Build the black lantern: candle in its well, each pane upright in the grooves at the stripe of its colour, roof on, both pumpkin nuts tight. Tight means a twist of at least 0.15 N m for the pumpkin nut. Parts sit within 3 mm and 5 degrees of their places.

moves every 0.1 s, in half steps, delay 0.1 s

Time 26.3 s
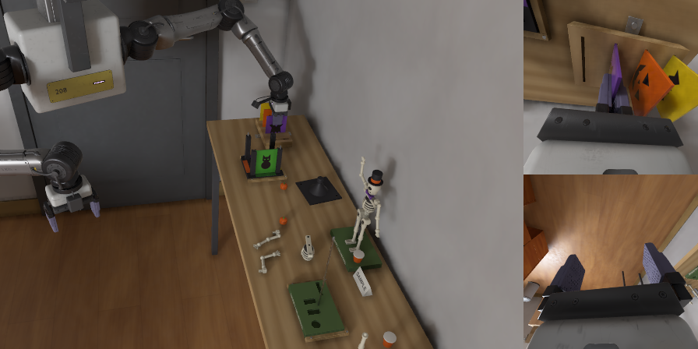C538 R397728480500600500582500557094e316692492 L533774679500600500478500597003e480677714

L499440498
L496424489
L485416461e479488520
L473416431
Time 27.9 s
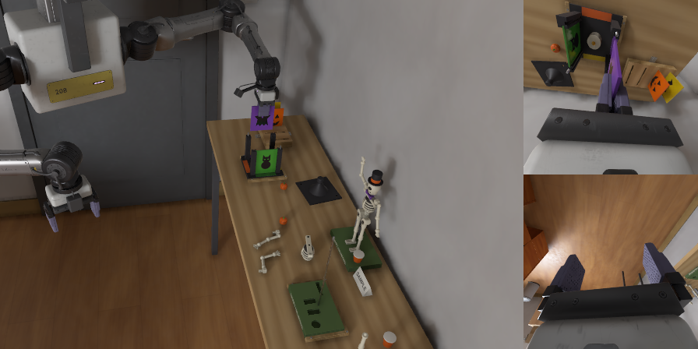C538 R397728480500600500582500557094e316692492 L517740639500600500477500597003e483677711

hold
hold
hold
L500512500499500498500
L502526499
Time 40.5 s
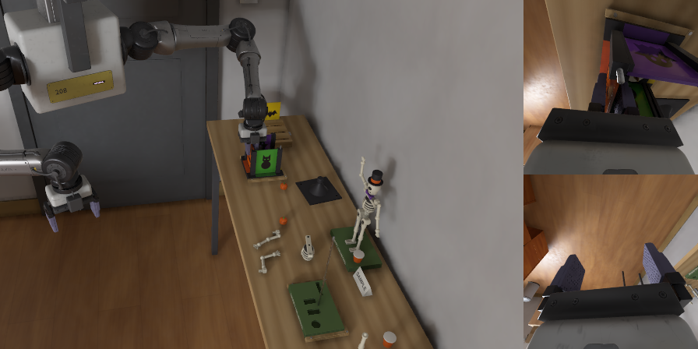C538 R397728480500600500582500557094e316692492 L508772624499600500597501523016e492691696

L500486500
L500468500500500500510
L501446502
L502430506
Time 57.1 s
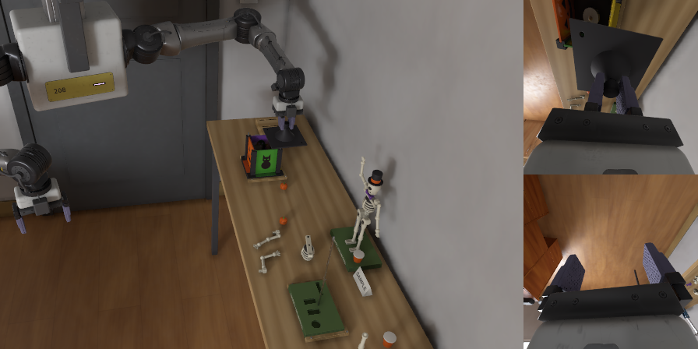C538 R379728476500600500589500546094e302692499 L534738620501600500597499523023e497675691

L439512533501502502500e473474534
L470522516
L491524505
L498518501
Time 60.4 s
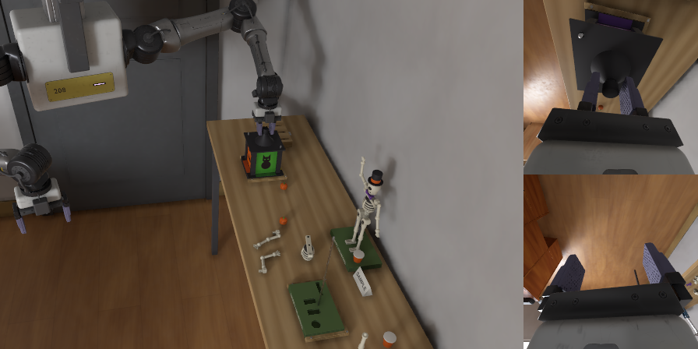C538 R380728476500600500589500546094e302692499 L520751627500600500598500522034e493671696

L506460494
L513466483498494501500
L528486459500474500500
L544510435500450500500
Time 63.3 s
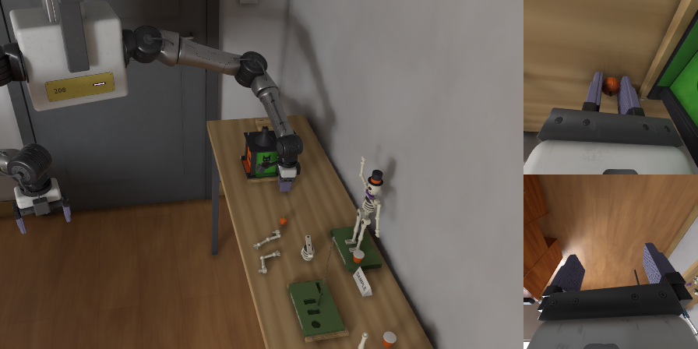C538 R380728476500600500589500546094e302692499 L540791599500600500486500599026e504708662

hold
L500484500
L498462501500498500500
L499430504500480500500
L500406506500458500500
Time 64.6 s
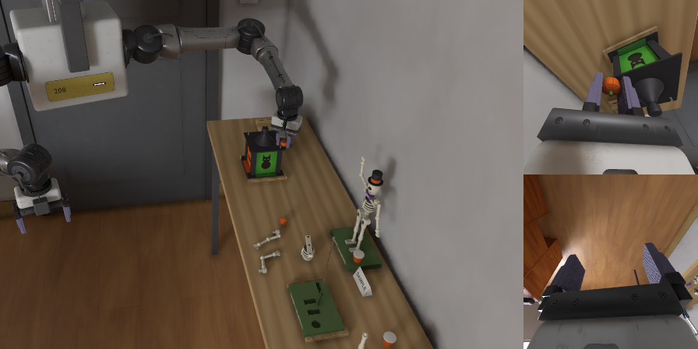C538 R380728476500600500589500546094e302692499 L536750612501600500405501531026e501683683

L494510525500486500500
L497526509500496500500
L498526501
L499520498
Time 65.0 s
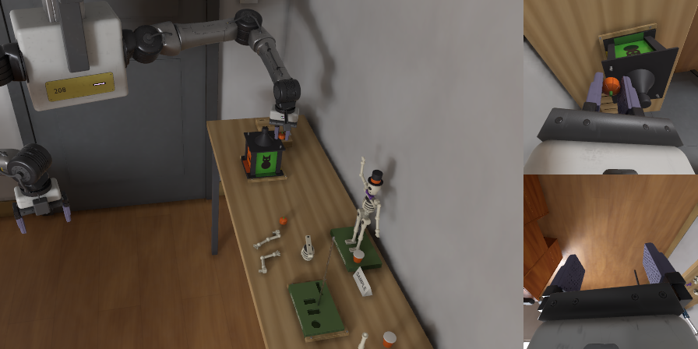C538 R379728476500600500589500546094e302692499 L535750618500600500401500515026e499679687

hold
hold
hold
L500500500
hold
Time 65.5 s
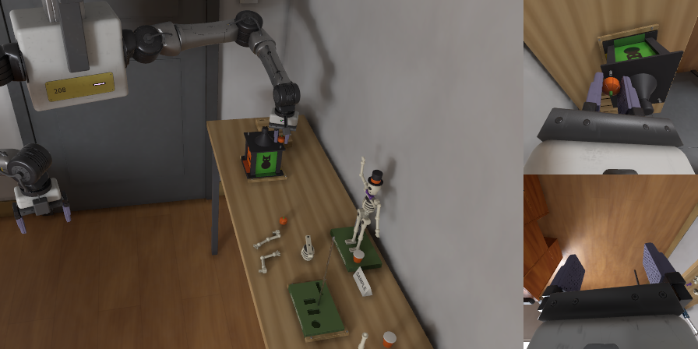C538 R380728476500600500589500546094e302692499 L535753618500600500401500515026e499680687

hold
L500512500
L500522500
L500522500
L500514500
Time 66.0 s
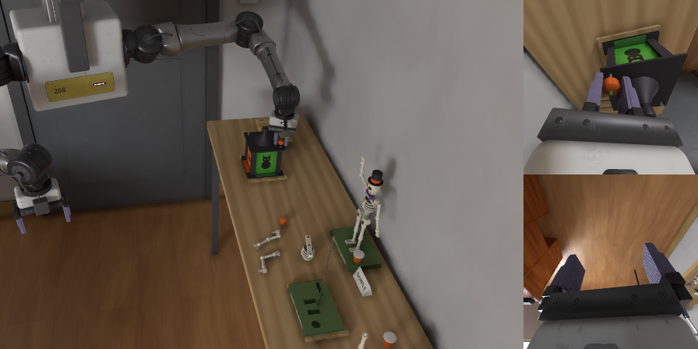C538 R380728476500600500589500546094e302692499 L535756618500600500401500515026e499680686

L500512500
L500510500
L500510500
L500508500
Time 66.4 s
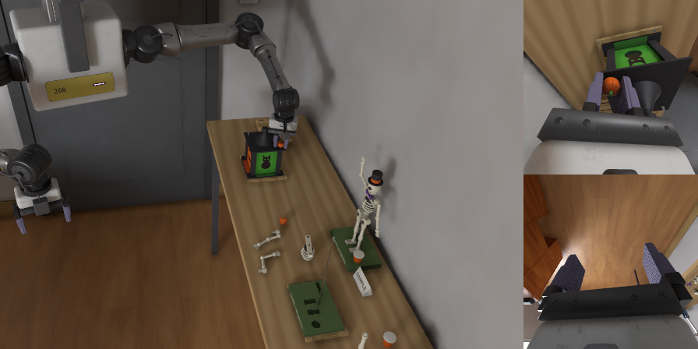C538 R380728476500600500589500546094e302692499 L535758618500600500401500515026e500681686

hold
hold
hold
L501502502500550500500
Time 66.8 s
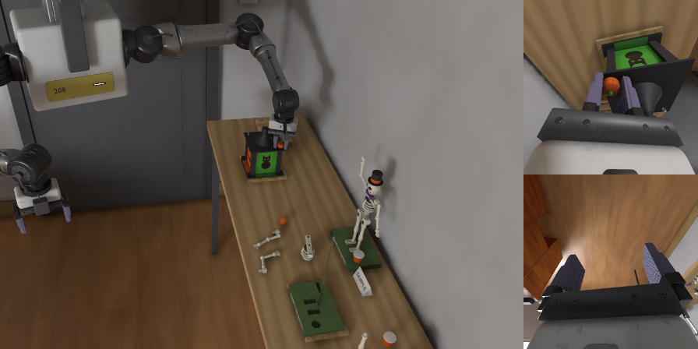C538 R380728476500600500589500546094e302692499 L534759618500600500401500515026e500682685

L500502500500598500500
L500502500500618500500
L500502500500620500500
L501502502500622500500
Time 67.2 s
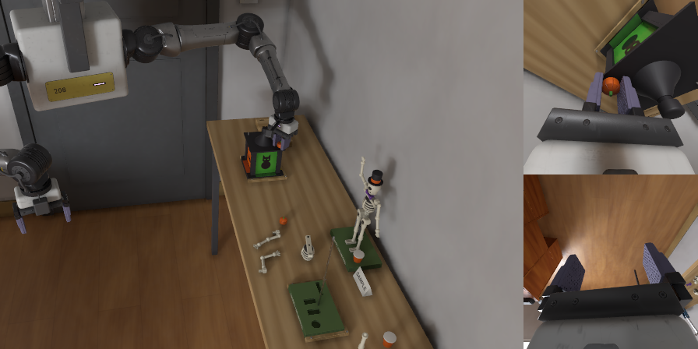C538 R380728476500600500589500546094e302692499 L535759618500600500433500574026e500681685

L501502502500620500500
L501502502500620500500
L501502502500622500500
L499502503500622500500
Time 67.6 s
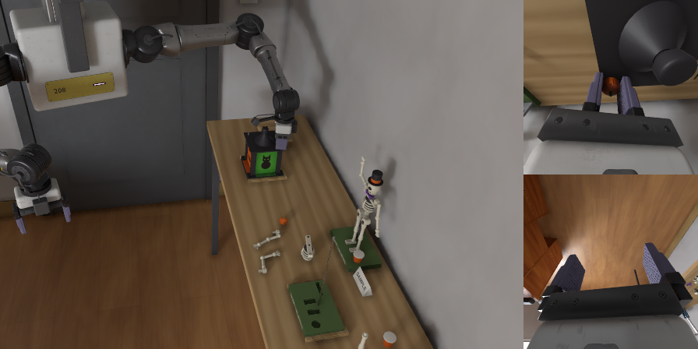C538 R380728476500600500589500546094e302692499 L535759618500600500515500599026e500681685

L499502503500620500500
L499502503500620500500
L499502503500620500500
L501502502500622500500
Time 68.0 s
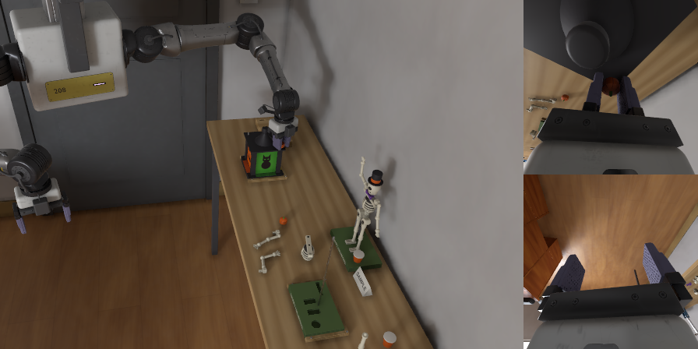C538 R380728476500600500589500546094e302692499 L535759618500600500586500550026e500681685

L501502502500622500500
L501502502500620500500
L501502502500620500500
L501502502499620498500
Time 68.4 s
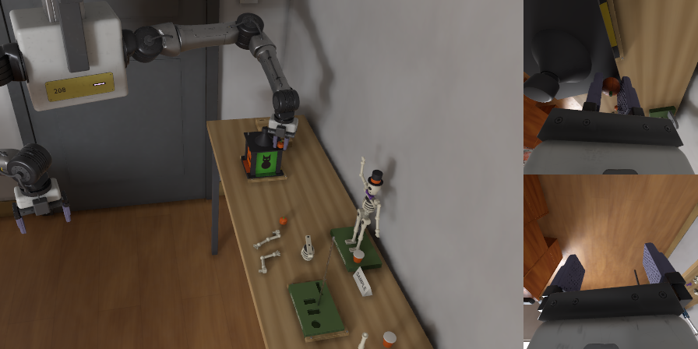C538 R379728476500600500589500546094e302692499 L535759618500600500593500464026e500681685

L501502502499620498500
L503502501500620500500
L503502501500620500500
L503502501499622498500
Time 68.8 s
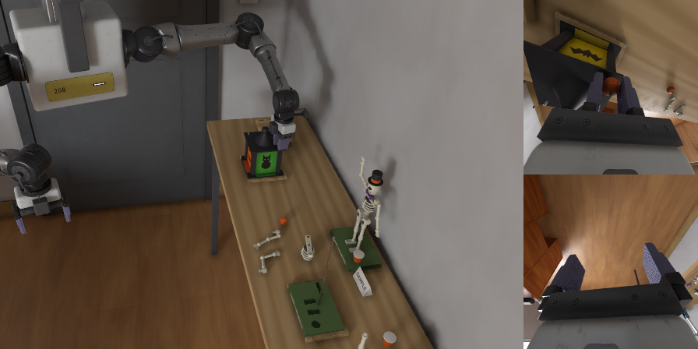C538 R379728476500600500589500546094e302692499 L534759618500600500532500405026e500681685

L503502501499622498500
L502502499500620500500
Re501500502 L502502499500612500510e499508503
L502502499500574500509
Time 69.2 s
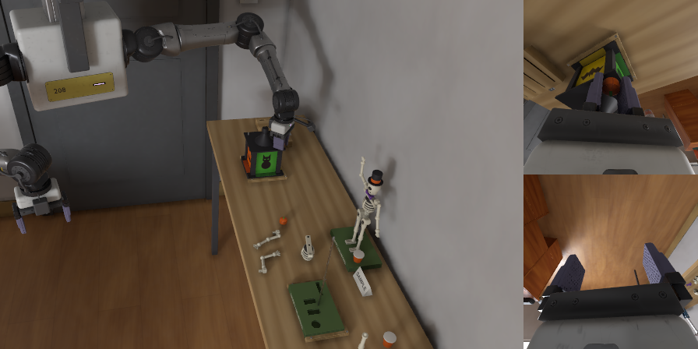C538 R379728476500600500589500546094e302692499 L534759618500600500446500416026e500681685

L502502499499530498500
hold
L502502499500500500500
hold
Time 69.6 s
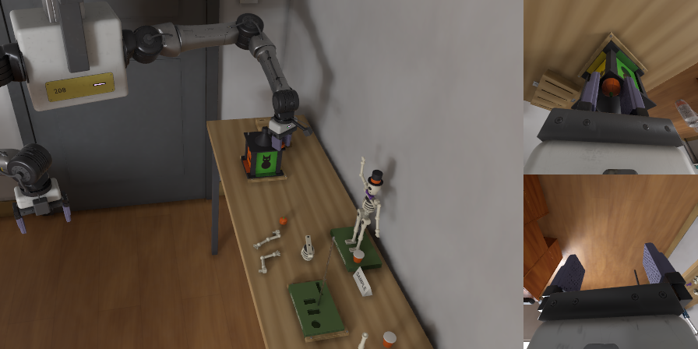C538 R380728476500600500589500546094e302692499 L535759618500600500428500430035e500682685

hold
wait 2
L500500500500452500500
L500500500500402500500
L500500500500382500500
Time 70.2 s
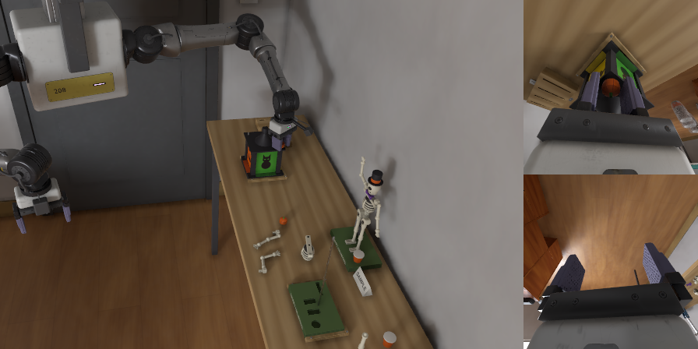C538 R380728476500600500589500546094e302692499 L535759618500600500438500421035e500682685

L500500500500380500500
L500500500500380500500
L500500500500382500500
L500500500500380500500
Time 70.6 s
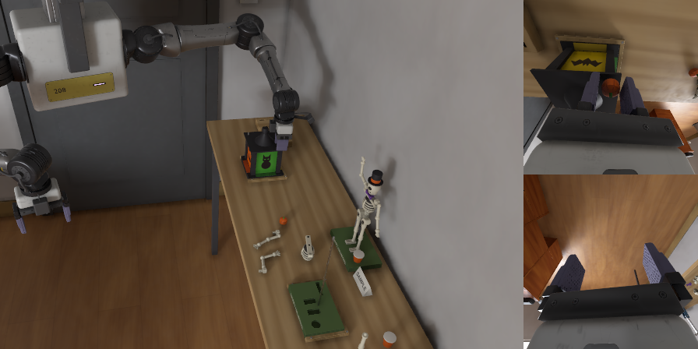C538 R380728476500600500589500546094e302692499 L535759618500600500521500402035e500682685

L500500500500380500500
L500500500500380500500
L500500500500382500500
L500500500500382500500
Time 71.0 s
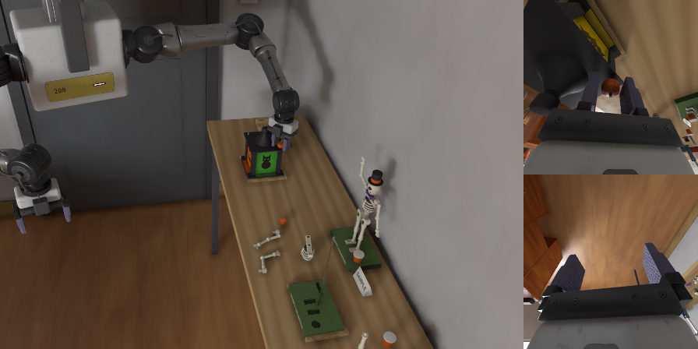C538 R380728476500600500589500546094e302692499 L535759618500600500589500454035e500682685

L500500500500380500500
L500500500500380500500
L500500500500380500500
L500500500500380500500
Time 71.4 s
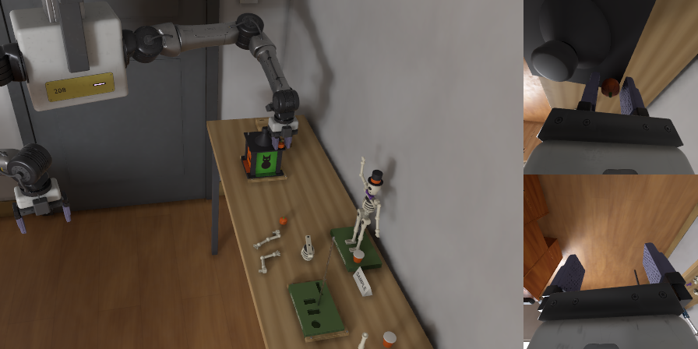C538 R380728476500600500589500546094e302692499 L535759618500600500592500539035e500681685

L500500500500382500500
L500500500500382500500
L500500500500380500500
L500500500500380500500
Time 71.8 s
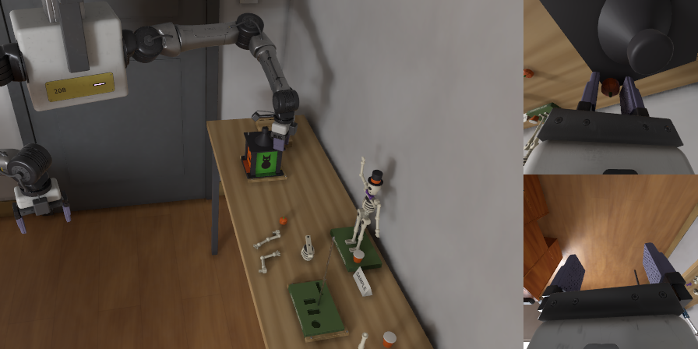C538 R380728476500600500589500546094e302692499 L535759618500600500529500596035e500681685

L500500500498380501500
L500500500498380501500
L500500500500382500500
L500500500500382500500
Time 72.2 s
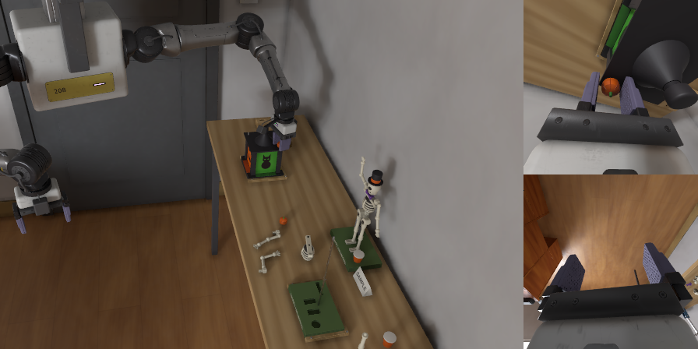C538 R380728476500600500589500546094e302692499 L535759618500600500444500583035e500681685

L500500500500388500478
L500500500500428500500
L499500498500470500500
hold
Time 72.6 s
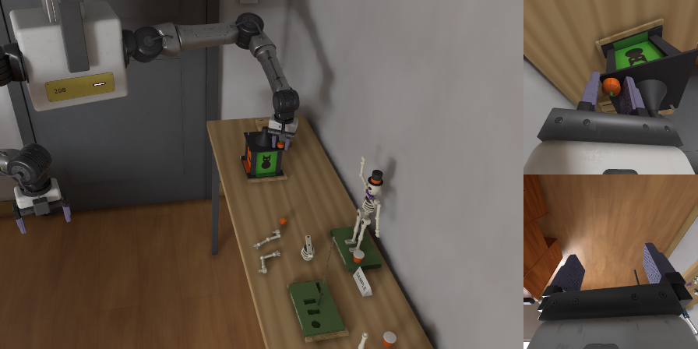C538 R380728476500600500589500546094e302692499 L535759618500600500403500523030e500681685

L500500500500508500500
L500500500500550500500
L500500500500594500500
L499500498500616500500
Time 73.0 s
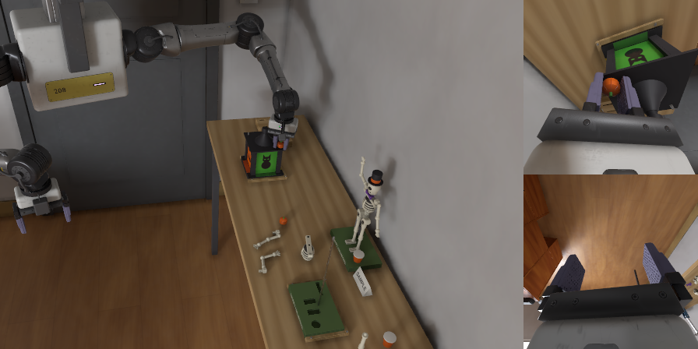C538 R380728476500600500589500546094e302692499 L535759618500600500406500534026e500681685

L499500498500620500500
L500500500500622500500
L500500500500622500500
L500500500500620500500
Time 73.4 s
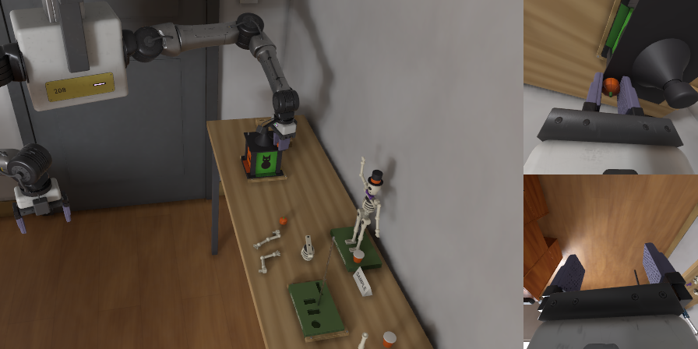C538 R380728476500600500589500546094e302692499 L535759618500600500466500594025e500681685

Re501500502 L500500500500620500500e499506503
L501500502500620500500
L501500502500620500500
L501500502500620500500
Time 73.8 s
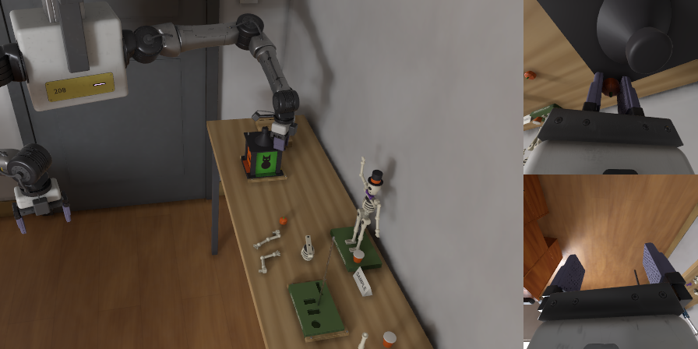C538 R379728476500600500589500546094e302692499 L535759618500600500551500586026e500682685

L501500502500620500500
L501500502500622500500
L501500502500622500500
L501500502500620500500
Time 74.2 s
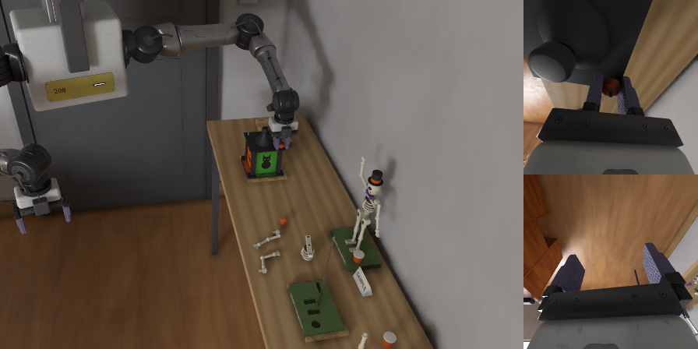C538 R379728476500600500589500546094e302692499 L535759618500600500599500514026e500682685

L501500502500620500500
L501500502500622500500
L501500502500622500500
L501500502500620500500
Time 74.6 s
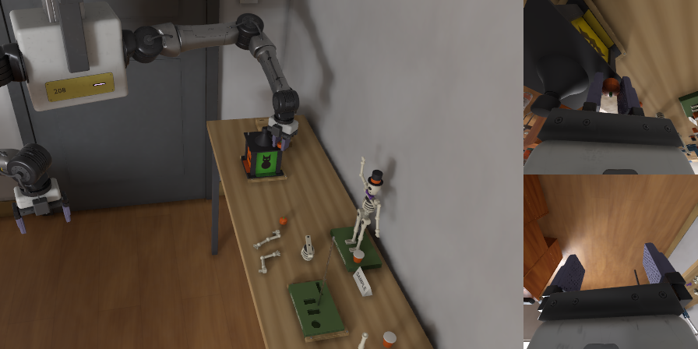C538 R379728476500600500589500546094e302692499 L534760618500600500573500432026e500682685

L503500501500620500500
L503500501499620498500
L502500499499622498500
L502500499500620500500
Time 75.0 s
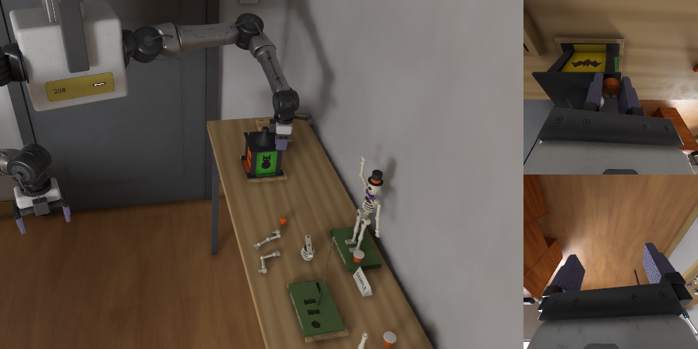C538 R379728476500600500589500546094e302692499 L534760618500600500493500400026e500682685

L502500499500612500510
L502500499500574500500
L502500499500532500500
hold
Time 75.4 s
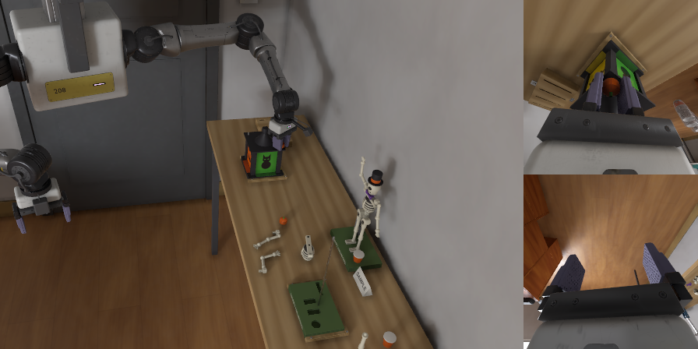C538 R379728476500600500589500546094e302692499 L534760618500600500427500432026e500681685

hold
hold
hold
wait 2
L500500500500450500500
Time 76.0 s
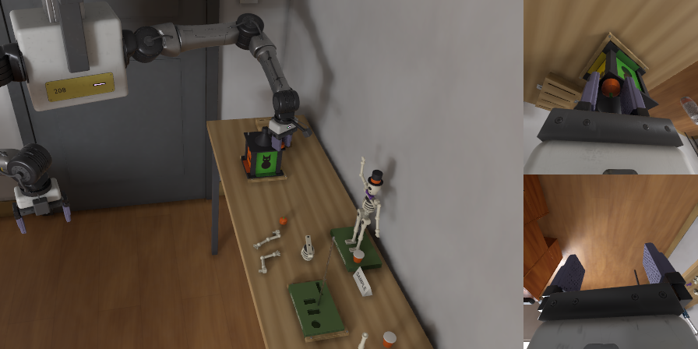C538 R380728476500600500589500546094e302692499 L535760618500600500425500434036e500682685

L500500500500400500500
L500500500500380500500
L500500500500380500500
L500498500500380500500
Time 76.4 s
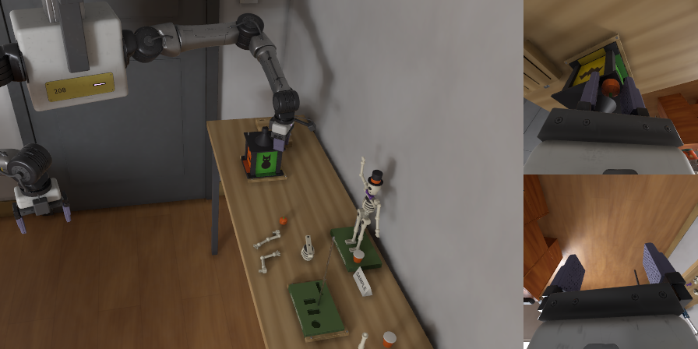C538 R380728476500600500589500546094e302692499 L535760618500600500473500404036e500682685

L500498500500380500500
L500500500500380500500
L500500500500380500500
L500500500500380500500
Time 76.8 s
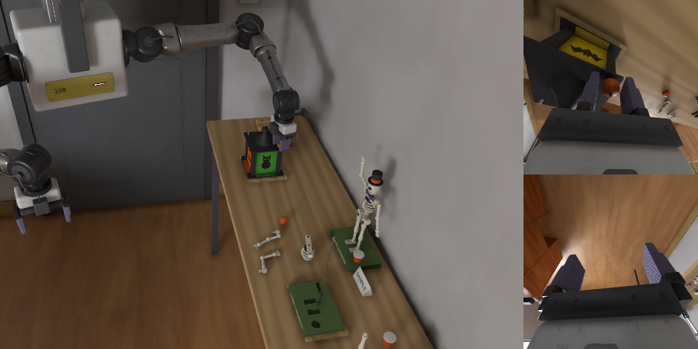C538 R380728476500600500589500546094e302692499 L535759618500600500557500418036e500681685

L500500500500380500500
L500500500500378500500
L500500500500378500500
L500500500500380500500
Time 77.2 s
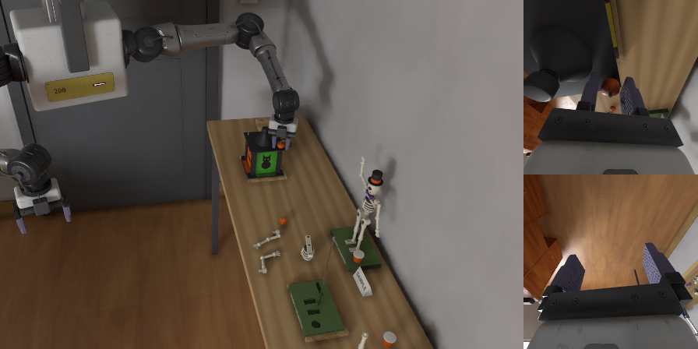C538 R380728476500600500589500546094e302692499 L535759618500600500600500494036e500681685

L500500500500380500500
L500500500500380500500
L500500500500380500500
L500500500500378500500
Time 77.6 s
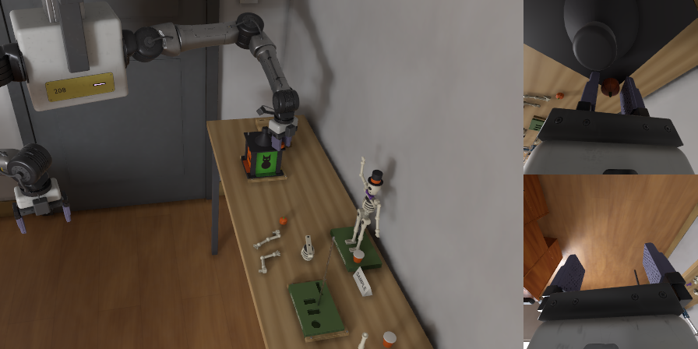C538 R380728476500600500589500546094e302692499 L535759618500600500568500573036e500681685

L500500500500378500500
L500500500500380500500
L500500500500380500500
L500500500498380501500
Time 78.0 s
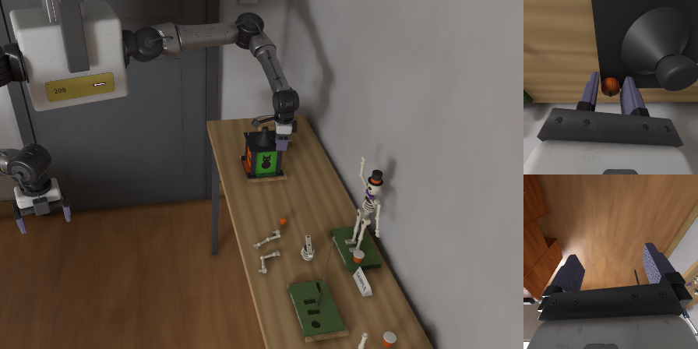C538 R380728476500600500589500546094e302692499 L535759618500600500486500599036e500681685

L500500500498380501500
L500500500500378500500
L499500498500386500477
L499500498500426500500
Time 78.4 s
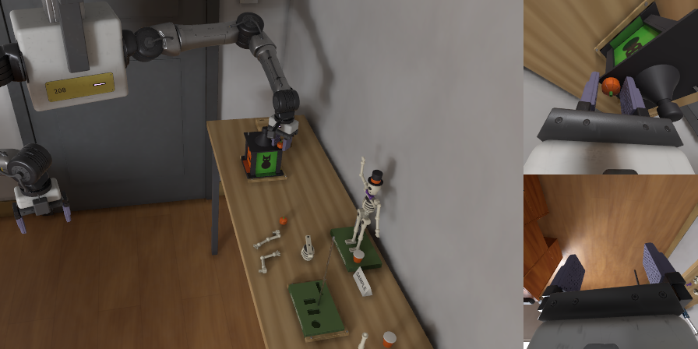C538 R380728476500600500589500546094e302692499 L535759618500600500414500551036e500681685

L500500500500470500500
hold
L501500502500508500500
L501502502500550500500
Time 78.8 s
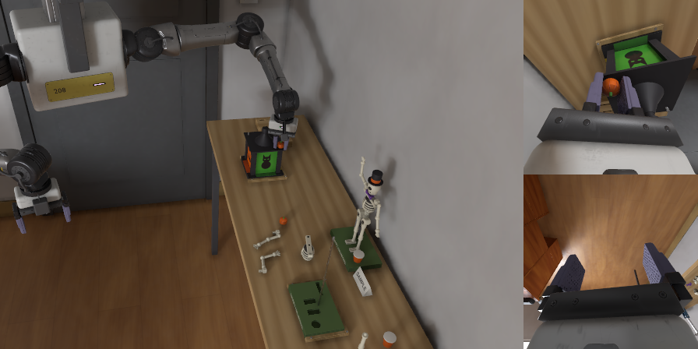C538 R379728476500600500589500546094e302692499 L535759618500600500402500520025e500681685

L500502500500594500500
L500502500500618500500
L500502500500622500500
L501502502500620500500
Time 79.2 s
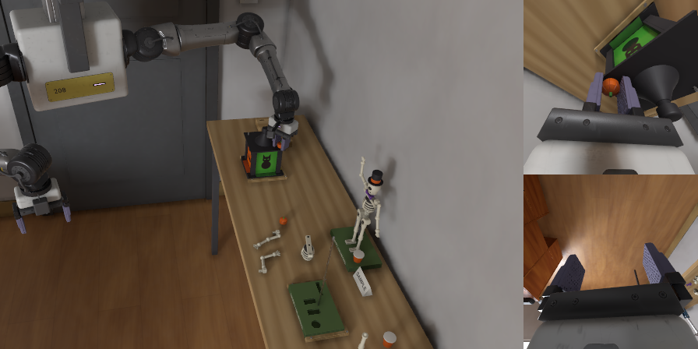C538 R380728476500600500589500546094e302692499 L535759618500600500428500570025e500681685

L500502500500620500500
L502502499500622500500
L502502499500622500500
L502502499499622498500
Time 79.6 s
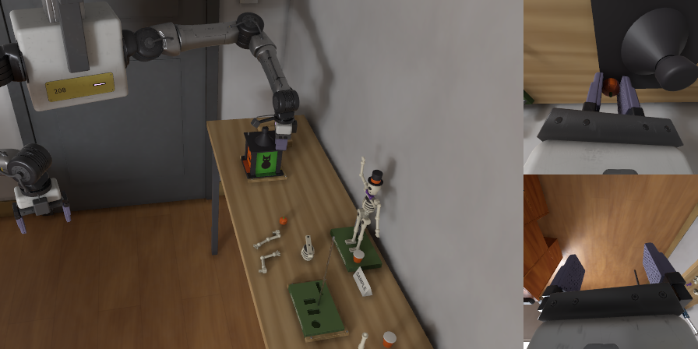C538 R380728476500600500589500546094e302692499 L534759618500600500509500600025e500681685

L502502499499622498500
L502500499500622500500
L502500499500622500500
L502500499500620500500
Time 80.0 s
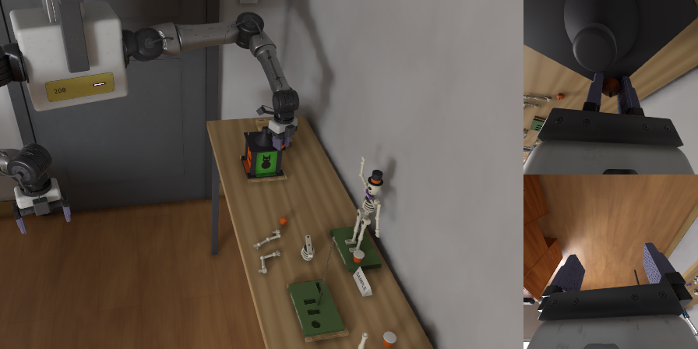C538 R379728476500600500589500546094e302692499 L535759618500600500583500556025e500681685

L500502500500620500500
L500502500500620500500
L500502500500620500500e501506504
L500502500500622500500
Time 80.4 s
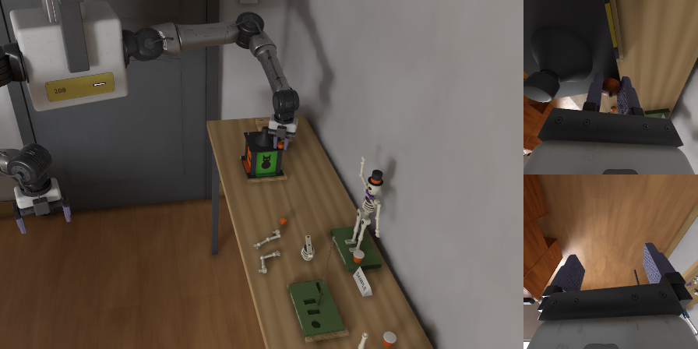C538 R380728476500600500589500546094e302692499 L535759618500600500596500471025e500680685

L500502500500622500500
L500502500500620500500
L500502500500620500500
L500502500500620500500
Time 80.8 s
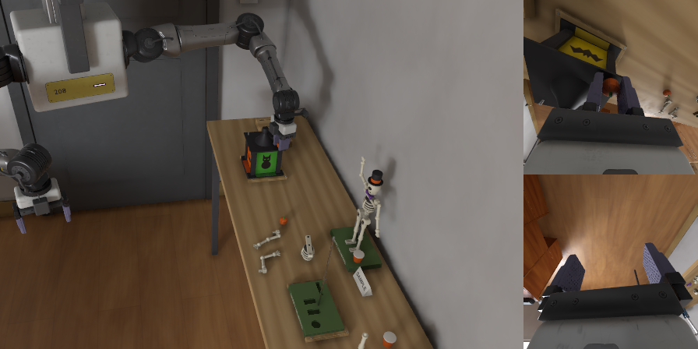C538 R380728476500600500589500546094e302693499 L535759618500600500537500407025e500681685

L500500500500622500500
L500502500500620500500
L500502500500612500510
L500502500500574500500
